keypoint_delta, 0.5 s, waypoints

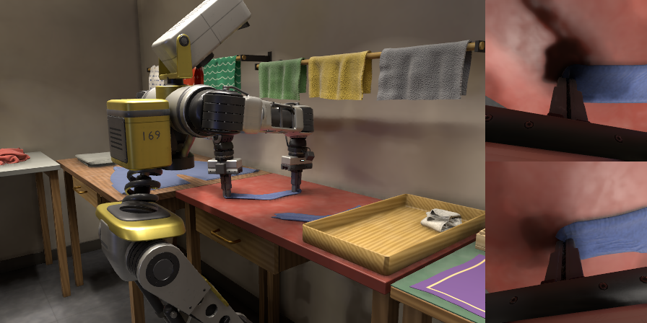R 185 356 1366, -4 100 -2, -82 -5 -58, 2. L -61 356 1318, 5 100 -2, 93 -5 -35, 2. Base. Camera 1130, 0 18 98, 100 2 0

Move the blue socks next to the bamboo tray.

R510427476495500498503500503 L510427477497500501505500498 B500500500
